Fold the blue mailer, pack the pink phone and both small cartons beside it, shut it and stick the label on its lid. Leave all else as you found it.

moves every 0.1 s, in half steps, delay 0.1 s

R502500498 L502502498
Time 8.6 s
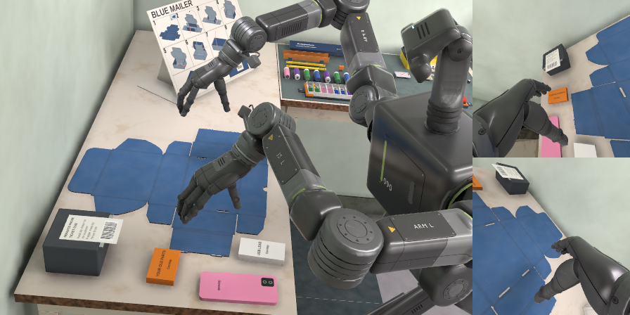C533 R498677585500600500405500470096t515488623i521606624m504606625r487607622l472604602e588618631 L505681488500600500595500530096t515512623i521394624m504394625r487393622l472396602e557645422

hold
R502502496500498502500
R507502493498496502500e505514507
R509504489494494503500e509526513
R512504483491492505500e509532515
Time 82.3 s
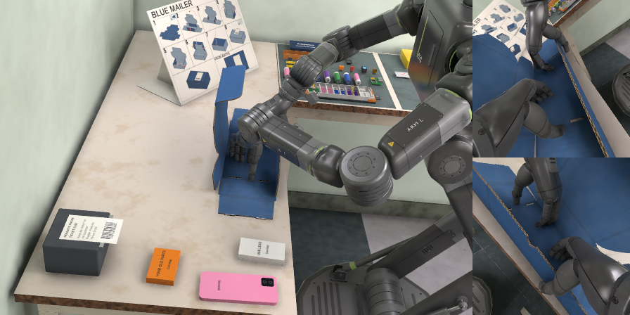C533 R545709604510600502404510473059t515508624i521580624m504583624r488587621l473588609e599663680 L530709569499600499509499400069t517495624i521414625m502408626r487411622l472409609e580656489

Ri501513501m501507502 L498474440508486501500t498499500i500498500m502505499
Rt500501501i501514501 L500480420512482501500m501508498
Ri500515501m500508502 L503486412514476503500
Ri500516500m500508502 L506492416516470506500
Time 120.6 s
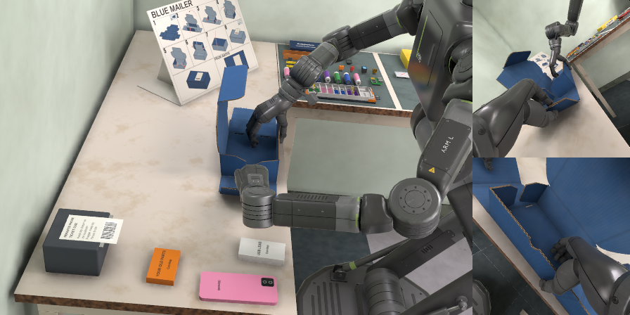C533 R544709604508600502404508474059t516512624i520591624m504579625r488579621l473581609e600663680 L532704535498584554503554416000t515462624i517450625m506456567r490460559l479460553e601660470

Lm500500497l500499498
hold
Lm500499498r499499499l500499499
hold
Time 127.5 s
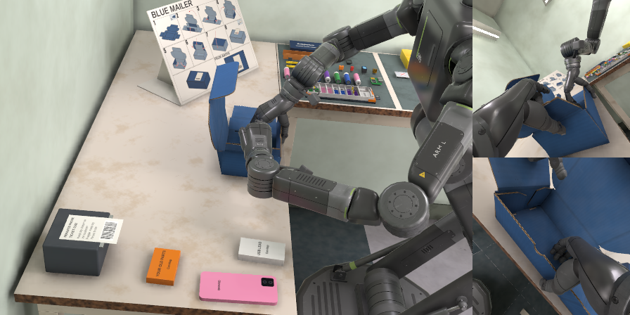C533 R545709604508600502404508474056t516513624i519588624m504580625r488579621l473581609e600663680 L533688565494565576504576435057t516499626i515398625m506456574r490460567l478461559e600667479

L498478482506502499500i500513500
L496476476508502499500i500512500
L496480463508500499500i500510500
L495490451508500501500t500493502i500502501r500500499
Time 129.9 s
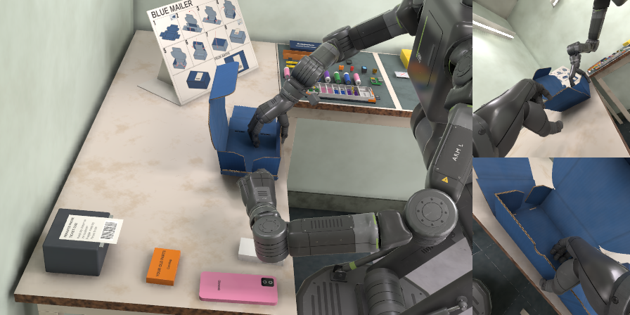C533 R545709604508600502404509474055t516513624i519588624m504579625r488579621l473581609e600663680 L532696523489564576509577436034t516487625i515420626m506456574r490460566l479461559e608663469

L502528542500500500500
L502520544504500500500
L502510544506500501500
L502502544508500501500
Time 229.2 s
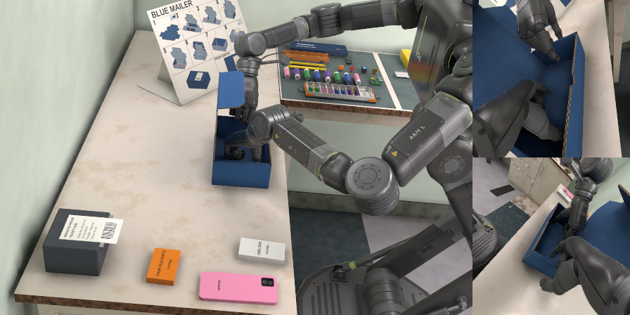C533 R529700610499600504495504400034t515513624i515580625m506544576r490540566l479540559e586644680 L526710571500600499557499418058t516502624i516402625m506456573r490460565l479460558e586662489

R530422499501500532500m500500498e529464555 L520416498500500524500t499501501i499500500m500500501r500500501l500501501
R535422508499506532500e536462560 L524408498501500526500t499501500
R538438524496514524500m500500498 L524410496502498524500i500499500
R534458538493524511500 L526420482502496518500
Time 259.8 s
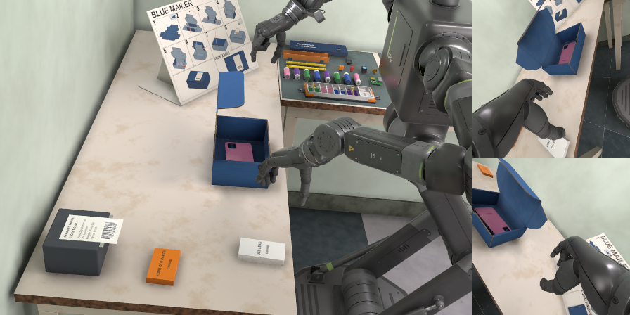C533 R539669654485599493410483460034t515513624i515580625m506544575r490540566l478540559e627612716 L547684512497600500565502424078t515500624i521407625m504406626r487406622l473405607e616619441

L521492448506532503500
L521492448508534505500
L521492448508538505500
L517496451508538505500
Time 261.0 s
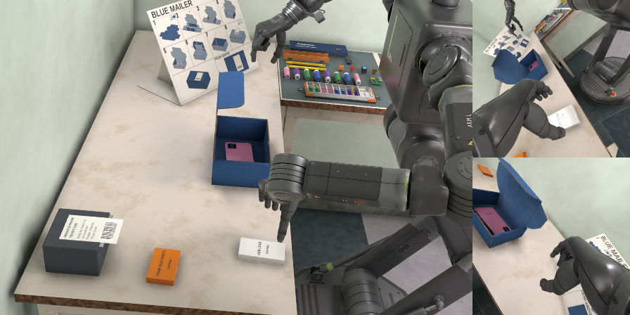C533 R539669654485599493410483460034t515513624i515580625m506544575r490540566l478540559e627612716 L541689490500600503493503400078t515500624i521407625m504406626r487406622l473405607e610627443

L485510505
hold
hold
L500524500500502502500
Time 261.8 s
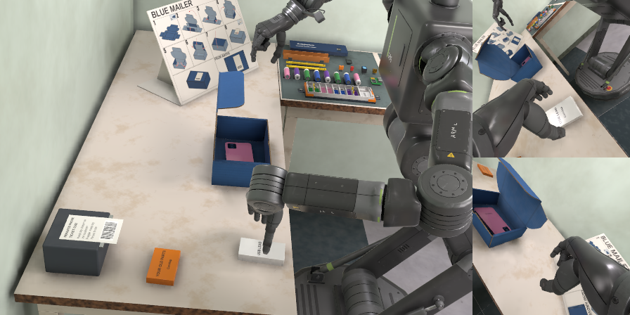C533 R539669654485599493410483460034t515513624i515580625m506544575r490540566l478540559e627612716 L537700491500600500488500401078t515500624i521407625m504406626r487406622l473405607e602637447

L500544502
L500536500
L498530500
L498520500
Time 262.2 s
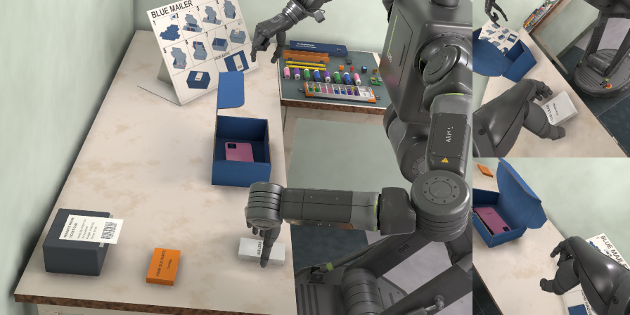C533 R539669654485599493410483460034t515513624i515580625m506544575r490540566l478540559e627612716 L537709491500600500487500401078t515500624i521407625m504406626r487406622l473405607e602641449

hold
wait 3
Lt500497500i500502500m500502500r500502500
Lt500495500i500505500m500505500r500504500l500502501
Lr500505500
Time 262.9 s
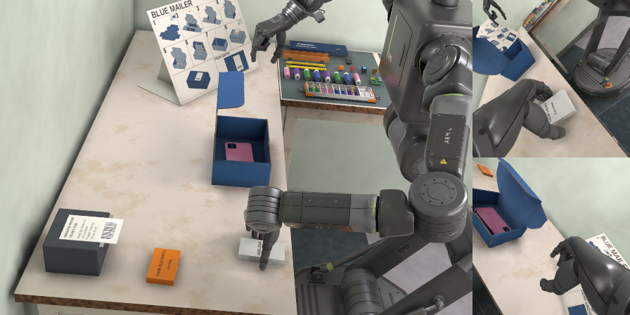C533 R539669654485599493410483460034t515513624i515580625m506544575r490540566l478540559e627612716 L537710491499600500487500401076t515498624i521408625m504407626r487407622l473405607e601642449

Lt500495500i500505500m500505500r500505500l500502501
Lt500495500i500505500m500505500r500505500l500504501
Li500505500m500505500r500505500l500504501
Lt500496500i500505500m500505500r500505500l500504501
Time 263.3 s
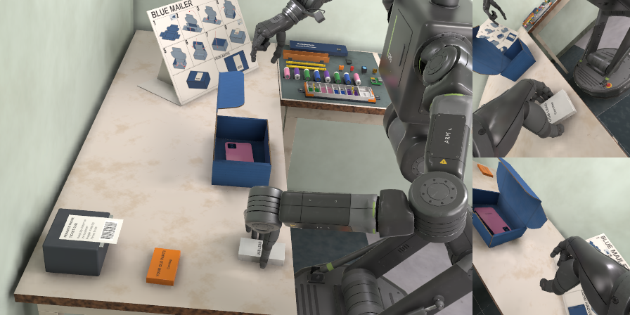C533 R539669654485599493410483460034t515513624i515580625m506544575r490540566l478540559e627612716 L537710491499600500487500401063t515492624i521414625m504414626r487414622l473409609e601642449

Lt500496500i500505500m500505500r500505500l500507501
Lt500496500i500505500m500505500r500505500
Lt500496500i500505500m500505500r500505500l500505500
Lt500496500i500505500m500506500r500505500l500503500
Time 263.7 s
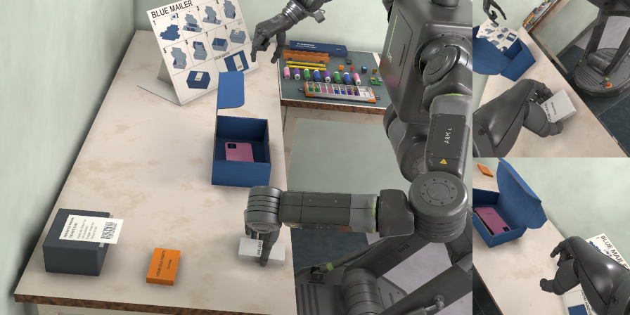C533 R539669654485599493410483460034t515513624i515580625m506544575r490540566l478540559e627612716 L537710491499600500487500401054t515488624i521420625m504420626r487420622l473417610e601642449

Lt500501500i500501500m500501500r500506500l500504500
Lt500495500i500501500r500504500l500506500
Lt500489499i500503499m500500499r500501500
Li500505499m500502499r500502499
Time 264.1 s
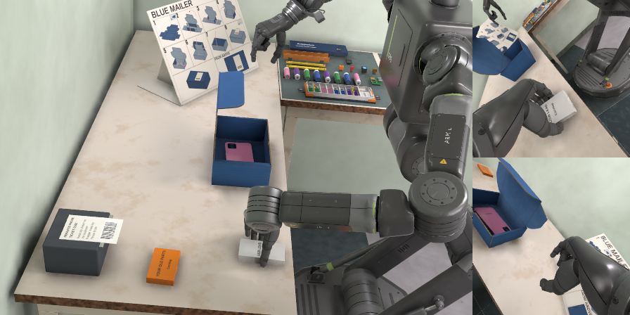C533 R539669654485599493410483460034t515513624i515580625m506544575r490540566l478540559e627612716 L537710491499600500487500401053t515489625i521422626m504422626r487424622l473423610e601642449

Lt500489499i500506499m500504499l500502500
hold
hold
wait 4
L500474500
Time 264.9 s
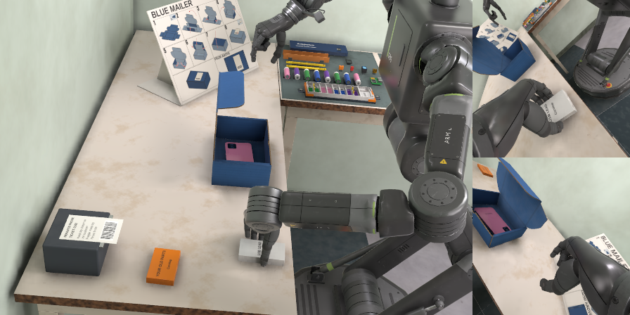C533 R539669654485599493410483460034t515513624i515580625m506544575r490540566l478540559e627612716 L537710491499600500487500401051t516488624i521422625m504422625r487423621l473425609e601642449

L500444500
L500418502
L501410508498498500500
L505412533498492500500
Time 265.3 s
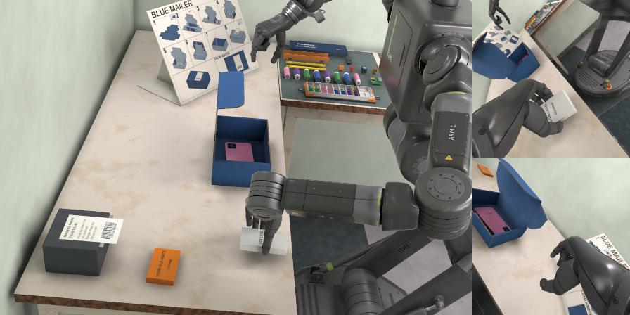C533 R539669654485599493410483460034t515513624i515580625m506544575r490540566l478540559e627612716 L537699491499600500487500401051t516488624i521422625m504422625r487423621l473425609e602638447

L508422559498484502500
L512438584498478502500t498489499
L515450594498474504500e494486499
L515458596500470504500e490492501
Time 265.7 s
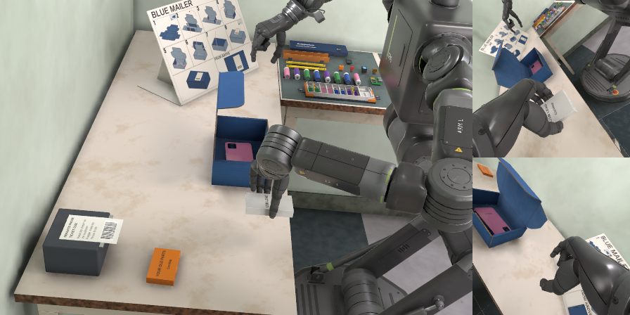C533 R539669654485599493410483460034t515513624i515580625m506544575r490540566l478540559e627612716 L539682503498600498498498400051t516488624i521422625m504422625r487423621l473425610e603632445

L511464588503466506500
L508478563509464507500
L505488533513464507500
L502502502517466508500
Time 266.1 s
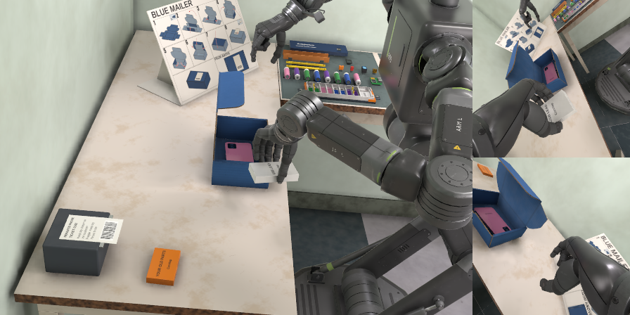C533 R539669654485599493410483460034t515513624i515580625m506544575r490540566l478540559e627612716 L541675521494600498522500402051t514488624i521422625m504422625r487423621l473425610e603631445

L500514482521468510500t501489499
L497522472521470512500
L495524469521468510500
L492522479521466510500
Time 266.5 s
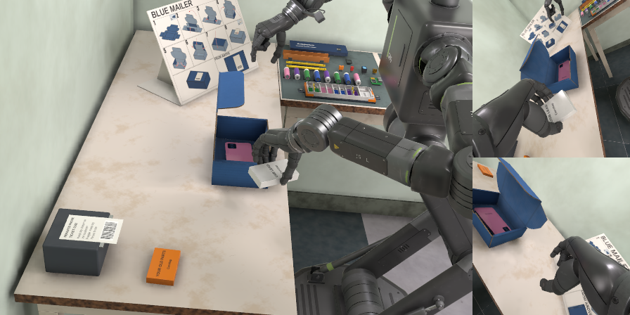C533 R539669654485599493410483460034t515513624i515580625m506544575r490540566l478540559e627612716 L541676519486599510544515411051t515488624i521422625m504422625r487423621l473425609e613621442

L490520495517466510500
L493516513512472505500
L495512528508476503500
L495508534506478503500
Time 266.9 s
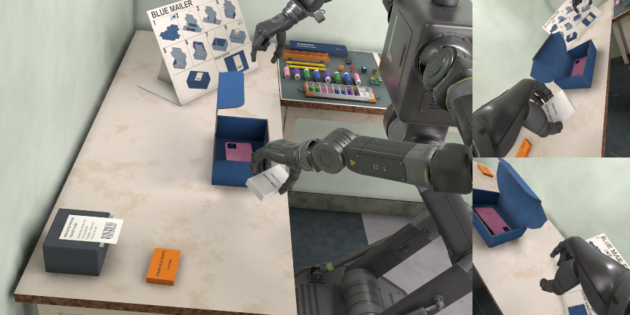C533 R539669654485599493410483460034t515513624i515580625m506544575r490540566l478540559e627612716 L539680518477596518562528427051t515488624i521422625m504422625r487424621l473425610e617616441

L493508548506474501500
L487508571504468498500
L483506593502462498500
L484502605500462498500
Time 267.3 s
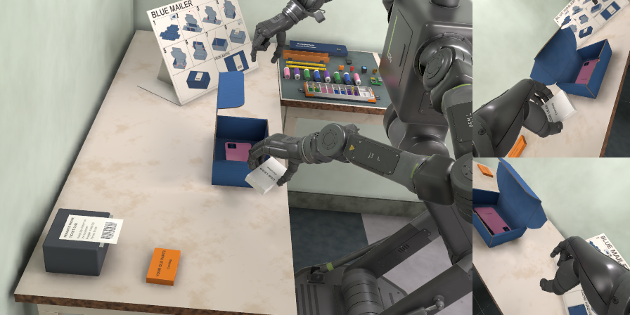C533 R539668654485599493410483460034t515513624i515580625m506544575r490540566l478540559e627612716 L538682529474595517575531441051t515488624i521422625m504422625r487424621l472425610e612629443

L485500611500462498500
L485502613500462496500
L485502613499462494500
L487504611499464494500
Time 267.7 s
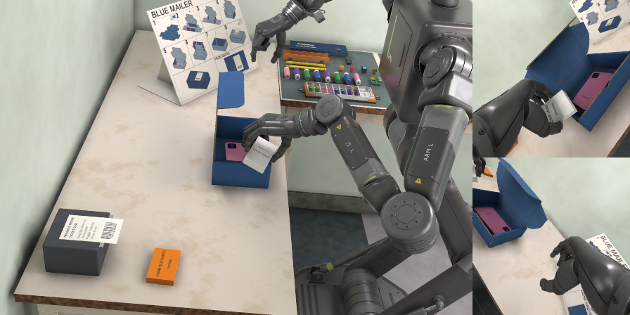C533 R539669654485599493410483460034t515513624i515580625m506544575r490540566l478540559e627612716 L534682551472596510589530465051t515488624i521422625m504422625r487424621l472425610e595666466

L487506611499464494500
L487508611499464494500
L483518591499470490500t502489499
L476538560500482484500e482504583
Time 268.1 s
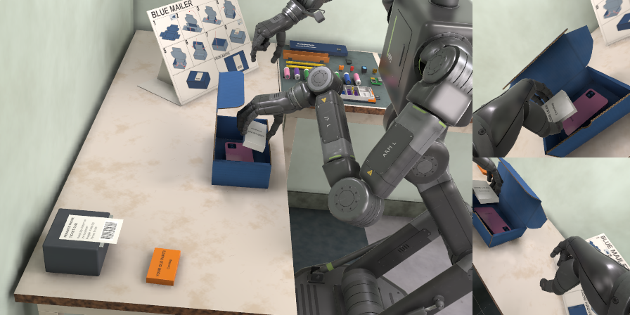C533 R539669654485599493410483460034t515513624i515580625m506544575r490540566l478540559e627612716 L531683575475597502596525490051t515488624i521422625m504422625r487424621l472425610e582681503

L473560527498492478500e494500536
L475572508501498474500e503502512
L480574500500500476500
L488566497500500482500
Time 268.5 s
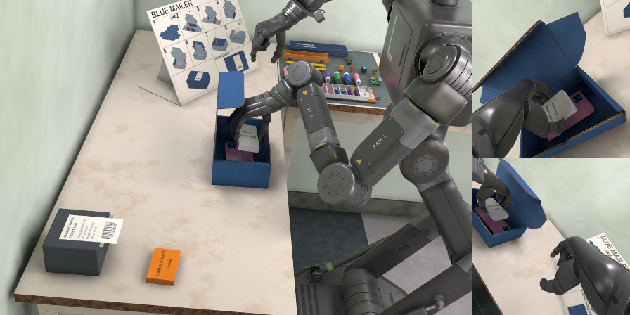C533 R539669654485599493410483460034t515513624i515580625m506544575r490540566l478540559e627612716 L526694583491600500600509499051t516488625i521422625m504423625r487424621l473425610e580682515

L494554497501500490500
L498542498t499489499
L498528498
L500514498500500500500
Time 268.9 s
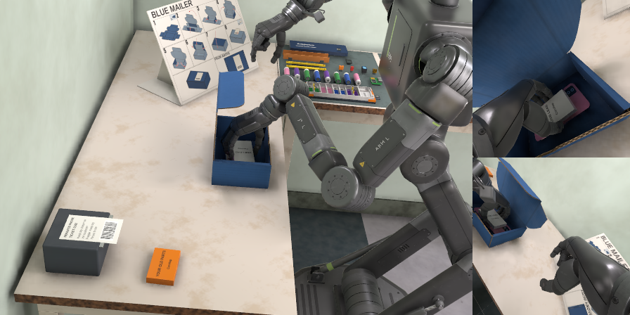C533 R539669654485599493410483460034t515513624i515580625m506544575r490540566l478540559e627612716 L525706583500600500600500499051t516488625i521422625m504423625r487424621l472425610e582683515

hold
hold
L498502498
hold
hold
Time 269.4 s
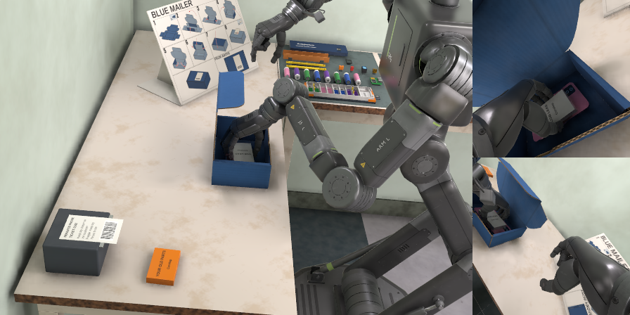C533 R539669654485599493410483460034t515513624i515580625m506544575r490540566l478540559e627612716 L525707583500600500600500499050t516488624i521422625m504423625r487424621l473425610e582683515

hold
L500502498
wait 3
Lt499490499m500502500r501501500
Lt499495500i500503500m500501500
Lt500501500i500499500m500500499r499500500
Lm500499500r499499500l500499500
Lt500501500i500498500m500498500r500498500l500498500
Lt500502500i500498500m500497500r500497500l500497500
Lt500503500i500497500m500496500r500496500l500496500
Lt500506500i500493500m500492500r500490500l500487500
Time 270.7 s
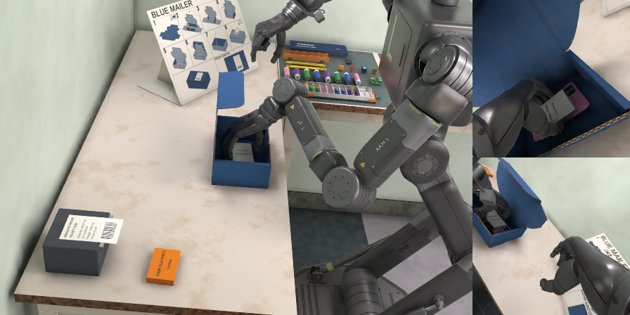C533 R539669654485599493410483460034t515513624i515580625m506544575r490540566l478540559e627612716 L525707583500600500600500499056t516490625i521419625m504420625r487421621l472423610e582683515

Lt499504500i500493500r500491500l501490500
Lm500495500
Ll500498499
hold
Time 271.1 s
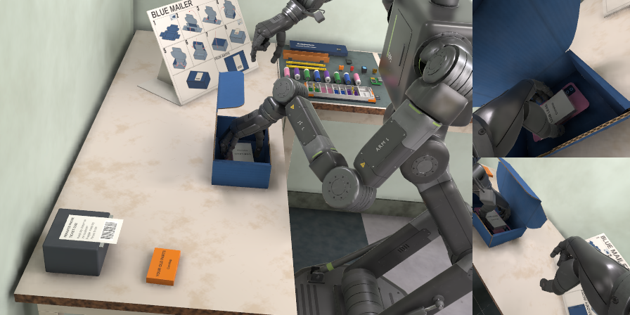C533 R539669654485599493410483460034t515513624i515580625m506544575r490540566l478540559e627612716 L525707583500600500600500499068t515495625i521412625m504412625r487412621l473413610e582683515

hold
Ll499496499
hold
hold
L508474499501500510500t500503500i500496500m500496500r500496500l500496498
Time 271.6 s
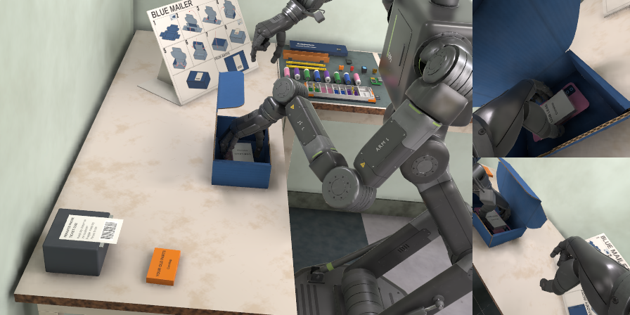C533 R539669654485599493410483460034t515513624i515580625m506544575r490540566l478540559e627612716 L525707583500600500600500499068t515495625i521412625m504412625r487412621l472410609e582683515

L516444498500500520500t500505500i500495500m500494500r500494500l500495498
L524420498501500528500
L527414495501500530500
L526418482500500524500e489492489
